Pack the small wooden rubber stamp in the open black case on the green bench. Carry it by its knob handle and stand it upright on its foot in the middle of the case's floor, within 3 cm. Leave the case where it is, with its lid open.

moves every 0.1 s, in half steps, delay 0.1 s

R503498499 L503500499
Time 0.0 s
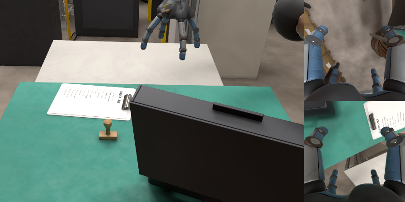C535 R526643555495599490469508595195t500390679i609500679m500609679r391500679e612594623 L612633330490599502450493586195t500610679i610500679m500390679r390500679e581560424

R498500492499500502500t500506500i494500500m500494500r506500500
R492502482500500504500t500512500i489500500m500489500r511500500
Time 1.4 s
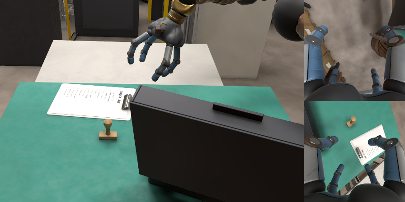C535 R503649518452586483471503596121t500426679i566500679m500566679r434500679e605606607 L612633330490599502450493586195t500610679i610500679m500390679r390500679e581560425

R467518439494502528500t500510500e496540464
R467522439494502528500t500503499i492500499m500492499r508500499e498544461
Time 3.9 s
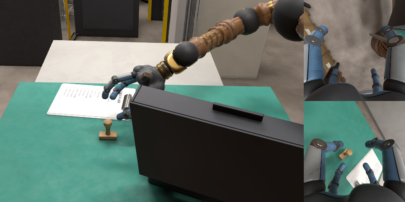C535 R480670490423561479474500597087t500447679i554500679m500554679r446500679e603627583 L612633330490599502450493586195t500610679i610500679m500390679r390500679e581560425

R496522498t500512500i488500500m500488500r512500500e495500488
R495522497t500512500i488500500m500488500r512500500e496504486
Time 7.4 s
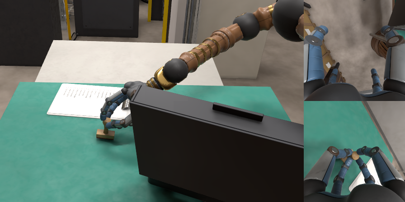C535 R473681488423560479474500597023t500478678i523500679m499521678r479500678e601627576 L611634330490599503450493586195t500610679i610500679m500390679r390500679e581561425

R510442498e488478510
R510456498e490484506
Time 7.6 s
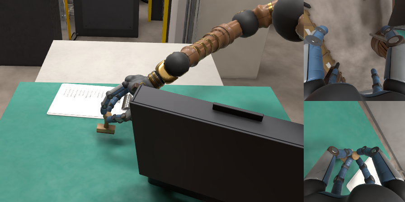C535 R474676487423560479474500597023t500478678i523500679m499521678r479500678e600626577 L611633330490599503450493586195t500610679i610500679m500390679r390500679e581560425

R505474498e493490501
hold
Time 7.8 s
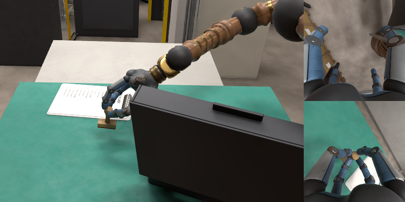C535 R475670487423560479474500597023t500478678i523500679m500521678r479500678e599624579 L612633330490599503450493586195t500610679i610500679m500390679r390500679e581561425

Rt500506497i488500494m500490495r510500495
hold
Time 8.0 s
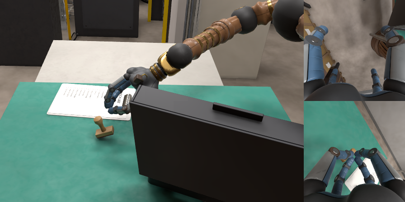C535 R475670487423560479474500597006t500486674i512500674m501512673r488500673e599624579 L612633330490599503450493586195t500610679i610500679m500390679r390500679e581561425

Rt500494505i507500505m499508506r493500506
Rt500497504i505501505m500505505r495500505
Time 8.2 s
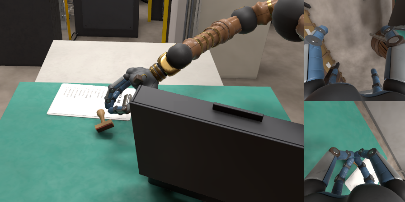C535 R474670487423560479474500597005t500486674i512499674m500511673r488500673e599624579 L612633330490599503450493586195t500610679i610500679m500390679r390500679e581561425

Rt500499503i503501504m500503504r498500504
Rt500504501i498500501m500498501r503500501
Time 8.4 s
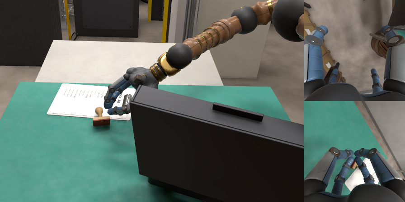C535 R475670487423560479474500597014t500482678i517500678m500517678r483500678e599624579 L612633330490599503450493586195t500610679i610500679m500390679r390500679e581561425

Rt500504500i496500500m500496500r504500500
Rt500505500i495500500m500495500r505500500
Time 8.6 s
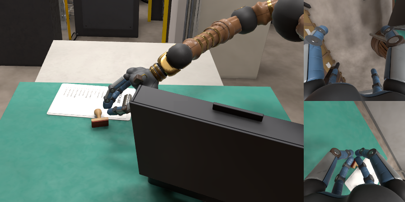C535 R475670487423560479474500597011t500485679i515500679m500515679r485500679e599624579 L612633330490599503450493586195t500610679i610500679m500390679r390500679e581561425

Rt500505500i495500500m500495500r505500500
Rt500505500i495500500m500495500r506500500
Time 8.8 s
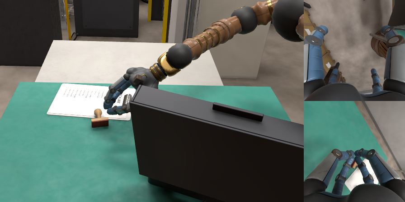C535 R475670487423560479474500597006t500487679i513500679m500513679r487500679e599624579 L612633330490599503450493586195t500610679i610500679m500390679r390500679e581561425

R502498505t500497499i503500499m500503499r497500499
R498498512497504496500t500488501i509500499m500509499r491500499
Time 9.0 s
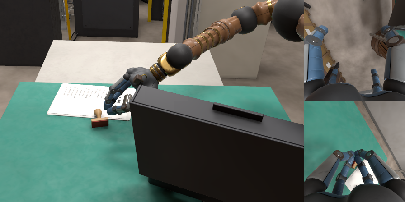C535 R475670487423560479474500597005t500488680i512500680m500512680r488500680e599624579 L612633330490599503450493586195t500610679i610500679m500390679r390500679e581561425

R495498522495508493500t500486500i514500499m500514499r485500499
R491498529491512486500t500484499i517500500m500517500r482500500
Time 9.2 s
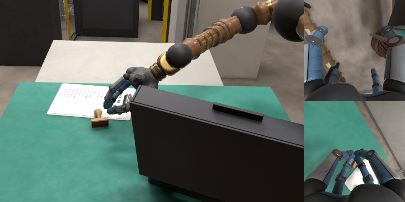C535 R474670488424562480476502597017t500481680i517500679m500517678r483500679e599624579 L612633330490599503450493586195t500610679i610500679m500390679r390500679e581561425

R488500535489516483500t500484499i518500501m500518501r481500500
R487500536488520480500t500484499i518500500m500518500r482500500e483478489
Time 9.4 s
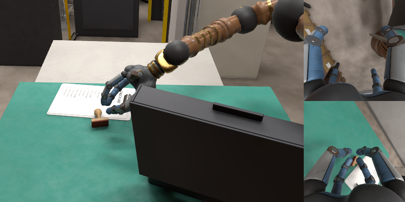C535 R473670491426564481480505598032t500474679i525500678m500525678r475500679e599623579 L612633330490599503450493586195t500610679i610500679m500390679r390500679e581561425

R488500535487522477500t500489500
R488498535487520477500i507500500m500507500
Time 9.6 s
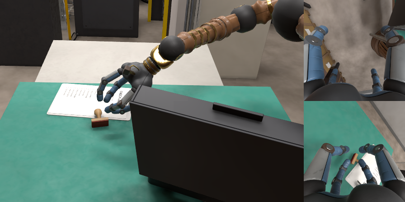C535 R471671496430570484490513599058t500460679i538500679m500538679r461500679e597620578 L612633330490599502450493586195t500610679i610500679m500390679r390500679e581560425

R489500533487520477500
R489500533487522477500
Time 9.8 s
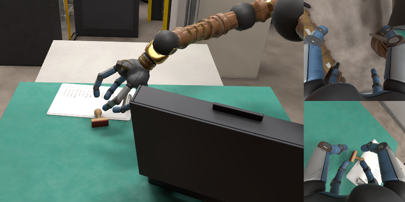C535 R470671500436575485499519598065t500457679i542500679m500542679r458500679e596619577 L612634330490599502450493586195t500610679i610500679m500390679r390500679e581561425

R489502533489520478500
R489502533489520478500
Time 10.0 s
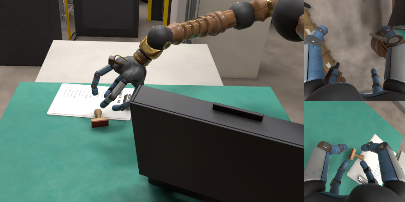C535 R469672503441580486509523597066t500457679i542500679m500542679r457500679e594617575 L612633330490599502450493586195t500610679i610500679m500390679r390500679e581561425

R488502535487522477500e479470475
R490506536487522477500e477468474
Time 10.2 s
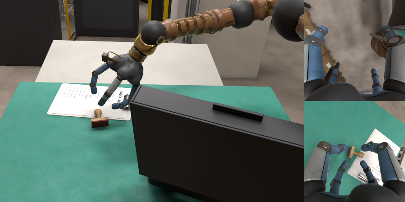C535 R467672507448584487519527594066t500457679i542500679m500542679r457500679e592614573 L612633330490599502450493586195t500610679i610500679m500390679r390500679e581560425

R489506537488520480500
R490508536488518480500
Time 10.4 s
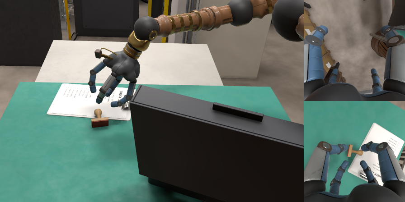C535 R466674511454588487530529591066t500457679i542500679m500542679r457500679e590611571 L612634330490599502450493586195t500610679i610500679m500390679r390500679e581561425

R490510531491516484500
R491512529494510490500
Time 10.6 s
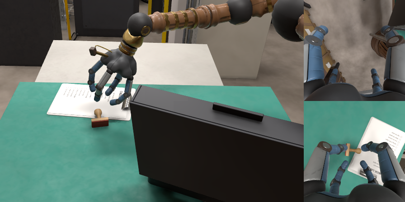C535 R465675515460590485538531587066t500457679i542500679m500542679r457500679e589609569 L612633330490599502450493586195t500610679i610500679m500390679r390500679e581561425

R495510522496504495500
R500504513498502499500
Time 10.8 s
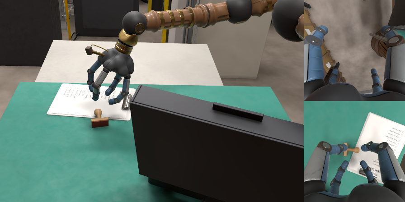C535 R464677517462591484541532585066t500457679i542500679m500542679r457500679e588609568 L612633330490599502450493586195t500610679i610500679m500390679r390500679e581561425

hold
hold
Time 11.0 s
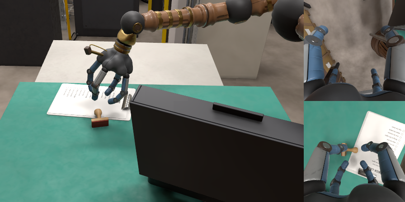C535 R463677518462591484542532585066t500457679i542500679m500542679r457500679e588609568 L612633330490599502450493586195t500610679i610500679m500390679r390500679e581560424

R504502502t500501500r501500500
R500514500503498499500t500505500i495500500m500495500r505500500
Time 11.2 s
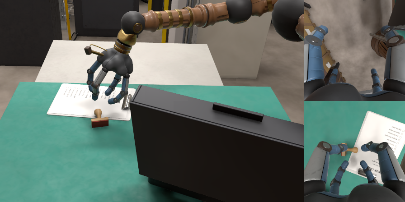C535 R464677518462591484542532585066t500457679i542500679m500542679r457500679e588609568 L612633330490599502450493586195t500610679i610500679m500390679r390500679e581560424

R498526499503496499500
R496534498504494502500t500505500i495500500m500495500r505500500
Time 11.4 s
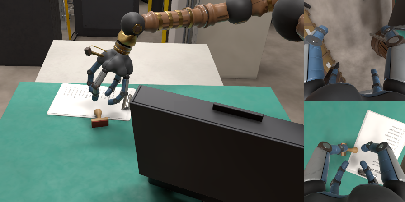C535 R463680518463592485541531586060t500460679i540500679m500540679r460500679e588609565 L612633330490599502450493586195t500610679i610500679m500390679r390500679e581560425

R498540499504492502500t500505500i495500500m500495500r505500500
R496538498504492502500t500502499i497500499m500497499r503500499
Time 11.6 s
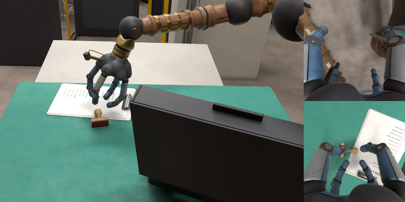C535 R463683518463592485539530587056t500462679i538500679m500538679r462500679e588609564 L612633330490599502450493586195t500610679i610500679m500390679r390500679e581561425

R496536498504494502500t500505498i492500497m500492497r508500497
R496532498t500501500i499500500m500499500r501500500
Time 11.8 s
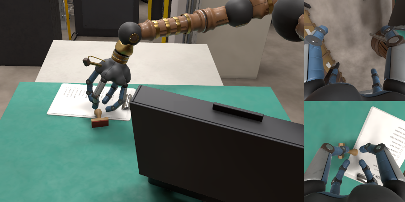C535 R461689518463592485536529589050t500465678i535500678m500535678r465500678e587609558 L612633330490599502450493586195t500610679i610500679m500390679r390500679e581560425

R496526498t500504499i495500498m500495498r505500498
R498516499t500506498i491500497m500491497r509500497
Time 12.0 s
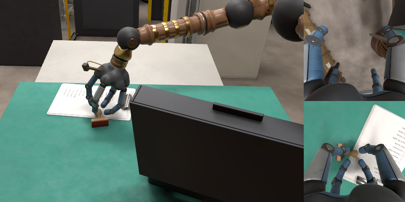C535 R461693517463592485535528589046t500467678i532500678m500532678r467500678e586609554 L612633330490599502450493586195t500610679i610500679m500390679r390500679e581561425

R502510501t500499500i500500501m500500501r500500501
R504504500t500501500i498500500m500498500r503500500
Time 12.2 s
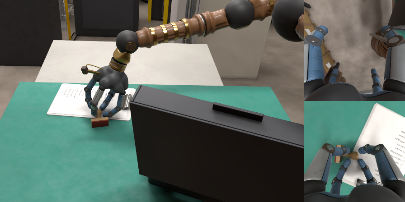C535 R460695517463592485535528589037t500471677i527500676m500527676r473500676e586608552 L612634330490599502450493586195t500610679i610500679m500390679r390500679e581561425

Rt500496502i507500503m500506503r494500503
Ri505500502m500505502
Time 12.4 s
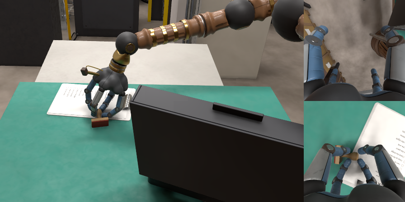C535 R460695517463592485535528589040t500469677i529500677m500529677r472500677e586608552 L612633330490599502450493586195t500610679i610500679m500390679r390500679e581561424

hold
hold
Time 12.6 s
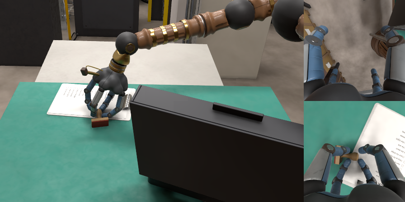C535 R460695517463592485535528589046t500467678i533500679m500532679r468500679e586608552 L612633330490599502450493586195t500610679i610500679m500390679r390500679e581560424

Rr499500500
R508496502
R510494503
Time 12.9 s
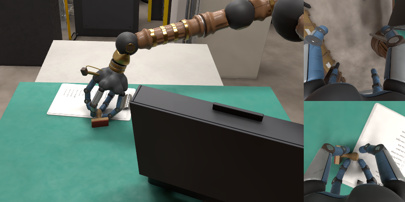C535 R460695517463592486535528589047t500467679i533500679m500533679r467500679e586608552 L612633330490599503450493586195t500610679i610500679m500390679r390500679e581560424

hold
hold
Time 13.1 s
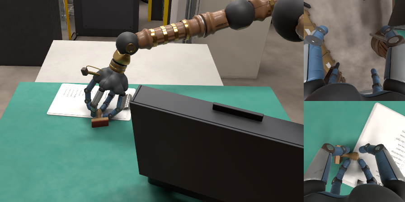C535 R460695517463592486535528589047t500467679i533500679m500534679r467500679e586609553 L612633330490599503450493586195t500610679i610500679m500390679r390500679e581560424

hold
R504498500t500502500i497500500m500497500r503500500
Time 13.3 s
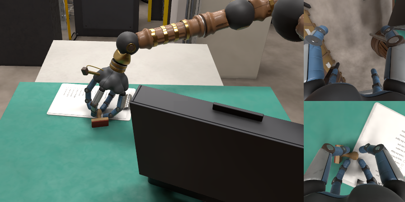C535 R460695517463592486535528589047t500467679i533500679m500534679r467500679e586609553 L612633330490599503450493586195t500610679i610500679m500390679r390500679e581560424

R504502500i497500499m500497499r503500499
R506502501t500505498i492500497m500492497r508500497
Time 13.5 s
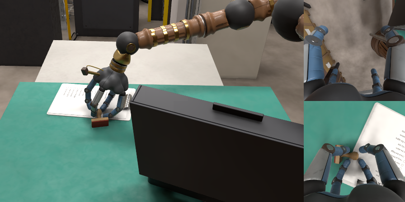C535 R460695517463592485535528589045t500468679i532500679m500532679r468500679e586608552 L612633330490599502450493586195t500610679i610500679m500390679r390500679e581560425

R506502501t500504500i496500500m500496500r504500500
Rt500503501
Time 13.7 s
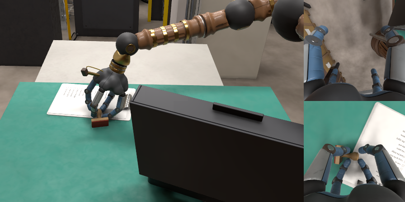C535 R460696517463592486535528589041t500469678i530500678m500530678r470500678e586608552 L612633330490599503450493586195t500610679i610500679m500390679r390500679e581560425

Rt500502502i498500502m500499502r501500502
Rt500504500i496500500m500497501r503500501
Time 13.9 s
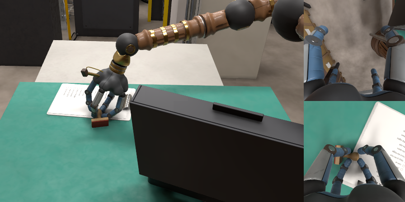C535 R460696517463592486535528589035t500472679i528500679m500527678r473500678e586608551 L612633330490599503450493586195t500610679i610500679m500390679r390500679e581560425

Rt500506500i495500500m500496501r504500501
Rt500506500i495500500m500495500r505500500
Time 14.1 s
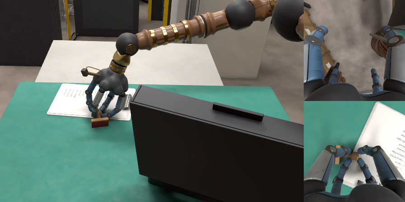C535 R460696517463592486535528589033t500474679i526500679m500526679r474500679e586608552 L612633330490599503450493586195t500610679i610500679m500390679r390500679e581561425

Rt500501500i495500500m499500500r505500500
Rt500503497i495500497m500495497r505500497
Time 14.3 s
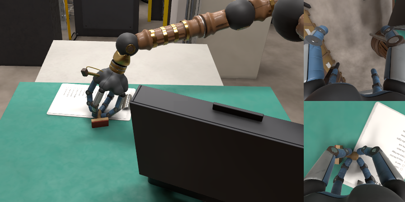C535 R460696517463592486535528589028t500476680i524500680m500524679r477500680e586608552 L612633330490599503450493586195t500610679i610500679m500390679r390500679e581561425

Rt500507495i490500494m500489494r510500494
Rt500511494i485500491m500484492r515500491
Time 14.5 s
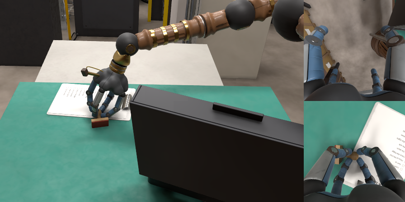C535 R460696517463592486535528589026t500477678i523500679m500523678r477500679e586608551 L612634330490599503450493586195t500610679i610500679m500390679r390500679e581561425

Rt500507497i490500495m500490495r510500495
R508494502
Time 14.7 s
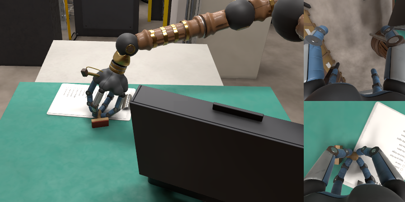C535 R460696517463592485535528589025t500478678i523500678m500523678r478500678e586608551 L612634330490599503450493586195t500610679i610500679m500390679r390500679e581561425

R508484502
R508468502
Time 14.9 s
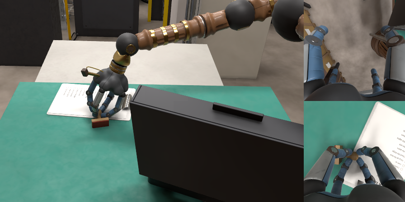C535 R460695517463592485535528589025t500478678i523500678m500523678r477500679e586609553 L612634330490599503450493586195t500610679i610500679m500390679r390500679e581561424

R512450504e498488526
R515440506e497486535
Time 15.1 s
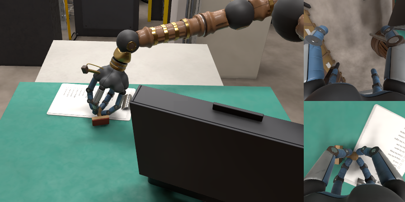C535 R461690517463592486535528589025t500478678i523500678m501522678r477500679e587609558 L611633330490599503450493586195t500610679i610500679m500390679r390500679e581560424

R517444507
R516456504t500508496i489501494m499489494r513500493
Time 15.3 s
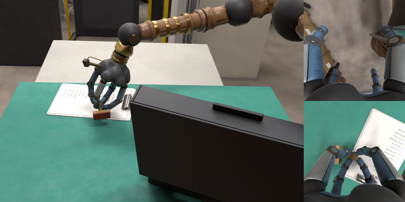C535 R462684517462592486535528589025t500478678i523500678m501523678r477500679e587609563 L612633330490599503450493586195t500610679i610500679m500390679r390500679e581560424

R511476501t500509496i487501493m499487494r514500493
Ri486501493r515500492
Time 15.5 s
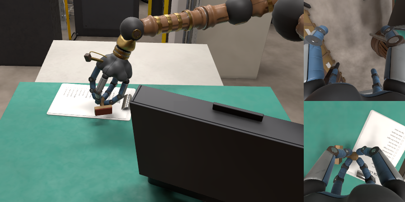C535 R463681518463592486535528589025t500478678i522500678m500522678r477500678e588609565 L612633330490599503450493586195t500610679i610500679m500390679r390500679e581560424

Rt500507496i489501494m499489495r513500493
Rt500506497i491501496m499491496r510500495
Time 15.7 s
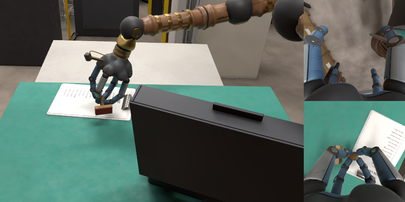C535 R463681517463592486535528589025t500478678i522500678m500522678r477500678e588608565 L612633330490599503450493586195t500610679i610500679m500390679r390500679e581560424

hold
hold
hold
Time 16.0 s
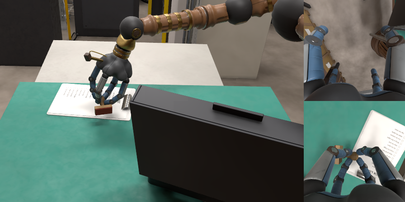C535 R463681517463592486535528589025t500478678i522500678m500523678r477500679e588608565 L612633330490599502450493586195t500610679i610500679m500390679r390500679e581560424

R501498503
hold
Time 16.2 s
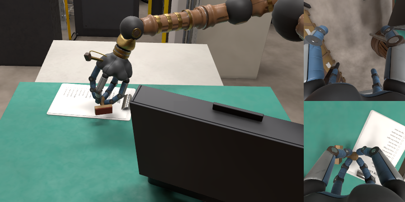C535 R463681518463592486535528589025t500478678i522500678m500523678r477500679e587608565 L612633330490599502450493586195t500610679i610500679m500390679r390500679e581560424

hold
hold
R513494505504496505500
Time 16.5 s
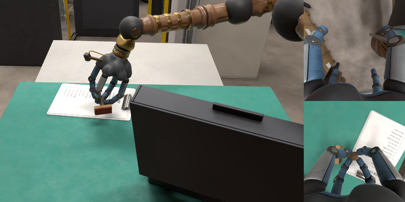C535 R463681517463592485535528589025t500478678i522500678m500523678r477500679e587608565 L612633330490599502450493586195t500610679i610500679m500390679r390500679e581560425

R523490508509492509500
R531488510511488513500
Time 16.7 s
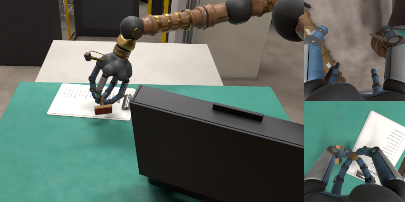C535 R464681518461591487533527591025t500478678i522500678m500523678r477500679e589611569 L611634330490599503450493586195t500610679i610500679m500390679r390500679e581560424

R536486510514484516500
R536490510517482518500i490502495m499490495r512499494e528524549
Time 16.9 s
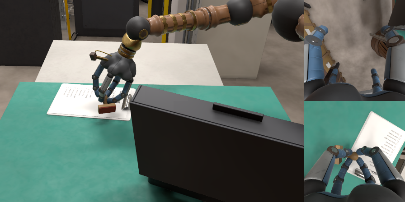C535 R468679519457589490527524593025t500478678i522500678m500523678r477500679e593615576 L612633330490599503450493586195t500610679i610500679m500390679r390500679e581560424

R536490510518480521500t500507497i489502494m499489495r513499493e527522548
R536492510518480521500t500508496i487502493m499487494r515499492e528522545
